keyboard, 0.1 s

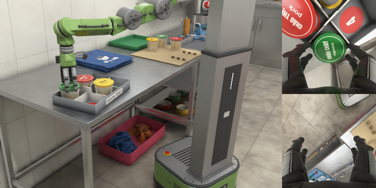R 623 400 2159, 0 100 0, -98 0 -22, 126, tips 18 -74 147, 18 74 147, -18 74 147, -18 -74 147. L -313 516 1262, 0 100 0, 36 0 -93, 98, tips 19 58 147, 18 -57 147, -18 -57 147, -18 57 147. Base. Camera 610, 1 40 91, 100 -2 0

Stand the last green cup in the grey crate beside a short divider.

L> r9 x1
